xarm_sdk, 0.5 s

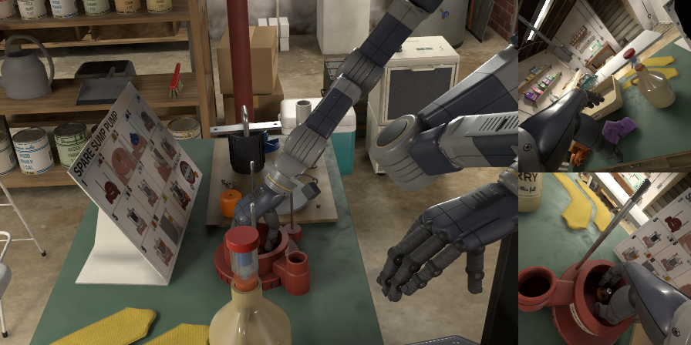R 523 -36 36, 0 0 -100, 99 11 0, 30, tips 15 23 124, 24 69 125, 6 67 125, -10 43 56, -22 41 51. L 389 428 311, 26 8 -96, -96 1 -26, 96, tips 15 12 123, 21 -106 124, 4 -106 125, -13 -107 122, -28 -104 102. Base. Camera 670 916 789, -14 -85 -51, -98 19 -5
right.set_servo_cartesian([522.9, -36.3, 36.2, -180.0, -0.1, 96.5])
right.set_gripper_position(269)
right.move_thumb(15.0, 23.0, 123.8)
right.move_index(24.3, 69.5, 124.9)
right.move_middle(5.8, 67.2, 124.9)
right.move_ring(-9.8, 43.4, 55.7)
right.move_little(-21.7, 41.5, 51.3)
left.set_servo_cartesian([388.6, 428.0, 311.3, -164.6, 4.8, -89.5])
left.set_gripper_position(850)
left.move_thumb(15.1, 12.0, 123.1)
left.move_index(21.1, -105.7, 124.2)
left.move_middle(4.0, -106.2, 125.3)
left.move_ring(-12.5, -106.9, 121.5)
left.move_little(-28.1, -104.4, 102.2)
base.move(0.0, 0.0, 0.0)

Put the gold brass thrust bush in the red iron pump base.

right.set_servo_cartesian([524.2, -36.1, 66.5, -179.8, -0.2, 96.6])
right.set_gripper_position(215)
right.move_thumb(15.1, 24.7, 124.4)
right.move_index(23.6, 69.0, 125.0)
right.move_middle(5.8, 69.0, 124.8)
right.move_ring(-9.7, 40.5, 65.0)
right.move_little(-21.0, 39.5, 59.1)
left.set_servo_cartesian([389.6, 427.9, 311.0, -164.6, 4.9, -89.5])
base.move(0.1, 0.1, 0.0)
